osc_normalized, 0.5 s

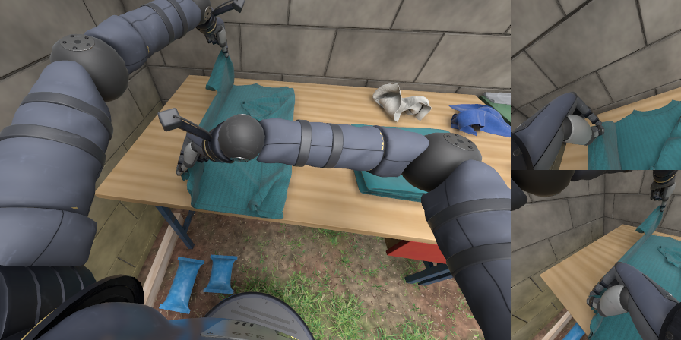R 370 267 898, -31 52 -79, 86 50 0, 0, tips 17 37 125, 17 51 125, 7 45 63, -10 43 56, -22 42 51. L 834 320 988, 31 -9 -95, -91 -33 -27, 0, tips 16 -39 125, 16 -52 126, 6 -45 63, -10 -43 56, -22 -42 51. Base. Head 15 50. Camera 124 20 1248, 62 17 -77, 26 -97 0

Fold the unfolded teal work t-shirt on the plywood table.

[0.006, -0.009, 0.005, 0.002, -0.005, 0.002, 1.00, 0.000, 0.000, 0.000, 0.000, 0.000, 0.000, 0.000, 0.000, 0.000, 0.000, 0.000, 0.000, 0.000, 0.000, 0.000, 0.003, -0.021, 0.021, 0.022, -0.004, -0.029, 1.00, 0.000, 0.000, 0.000, 0.000, 0.000, 0.000, 0.000, 0.000, 0.000, 0.000, 0.000, 0.000, 0.000, 0.000, 0.000, 0.000, 0.000, 0.000, 0.000, 0.000]
